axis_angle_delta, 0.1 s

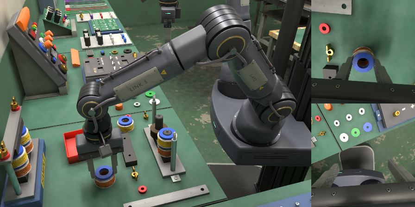R 360 -112 233, 0 0 -100, 0 -100 0, 110. L 531 373 39, 0 0 -100, 95 30 0, 47. Base. Camera 378 906 604, 2 -84 -55, -100 -2 0

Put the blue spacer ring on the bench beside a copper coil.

right position: 0.0 0.0 0.0; rotation: 0.32 -0.95 -0.03 0.1
left position: 0.0 0.0 -0.1; gripper: 6.4
base: 0.0 0.0 0.0
